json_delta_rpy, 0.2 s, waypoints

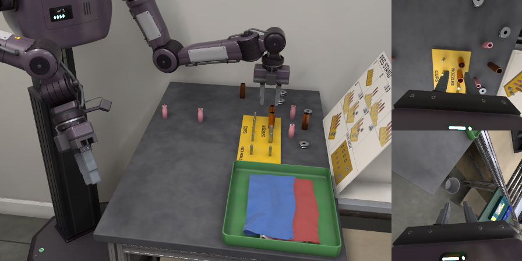R 574 -193 1003, 53 0 -85, 85 0 53, 31. L 458 500 928, 0 0 -100, 75 66 0, 37. Base. Camera 1357 -510 1604, -68 53 -51, 62 79 -1

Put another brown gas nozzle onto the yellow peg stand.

{"right": {"position": {"x": -0.5, "y": 0.0, "z": 0.5}, "rotation": {"roll": 0.1, "pitch": 0.0, "yaw": 0.0}}, "left": {"position": {"x": -46.3, "y": 18.2, "z": -0.2}, "rotation": {"roll": 0.0, "pitch": 0.1, "yaw": 0.0}}, "base": {"forward": 0.0, "left": 0.1, "turn_left": 0.0}}
